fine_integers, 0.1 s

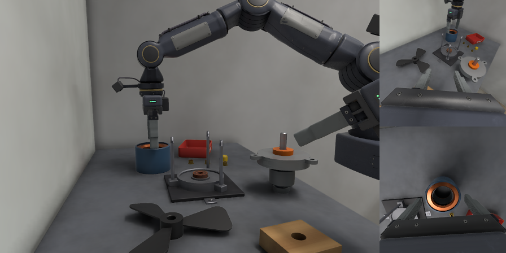R 567 -456 85, 0 0 -100, -24 -97 0, 108. L 443 -36 157, 35 -77 -53, -91 -41 0, 56. Base. Camera 790 266 235, -42 -90 -15, -91 42 -1
56733,-45589,8529,31161,-3820,-66,10845,44339,-3587,15699,19884,-12841,11017,5577,0,0,0

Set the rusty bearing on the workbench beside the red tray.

56407,-44378,12799,31170,-3827,-69,10845,44310,-3594,15729,19880,-12840,11023,5577,-19,-1,-4
